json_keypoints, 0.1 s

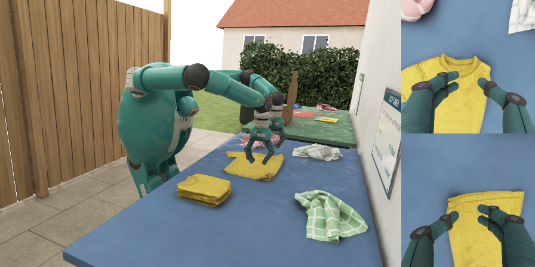R 546 -103 898, 1 0 -100, -100 0 -1, 34, tips 0 -26 145, 12 25 147, -12 25 147. L 547 175 894, 2 2 -100, 100 5 2, 34, tips 0 26 145, 12 -25 146, -12 -25 146. Base. Camera 794 -1176 1290, -42 87 -26, 89 45 4
{"right": {"points": [544.4, -102.9, 1018.4, 572.7, -102.8, 898.8, 519.2, -102.5, 898.1], "thumb": [0.0, -25.6, 145.4], "index": [11.5, 25.1, 146.7], "middle": [-11.5, 25.1, 146.9]}, "left": {"points": [543.9, 172.6, 1014.4, 573.3, 176.5, 895.1, 519.8, 174.1, 893.8], "thumb": [0.0, 26.0, 145.4], "index": [11.5, -24.5, 146.3], "middle": [-11.5, -24.8, 146.5]}, "base": [0.0, 0.0, 0.000]}

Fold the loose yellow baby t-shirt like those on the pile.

{"right": {"points": [501.0, -104.2, 1017.4, 528.7, -104.0, 897.6, 475.1, -103.7, 897.2], "thumb": [0.0, -25.3, 145.4], "index": [11.5, 24.9, 146.8], "middle": [-11.5, 25.6, 146.3]}, "left": {"points": [499.9, 171.3, 1013.4, 528.3, 175.9, 893.9, 474.5, 172.1, 893.1], "thumb": [0.0, 26.2, 144.9], "index": [11.5, -24.4, 146.4], "middle": [-11.5, -24.7, 146.5]}, "base": [0.0, -0.1, 0.000]}
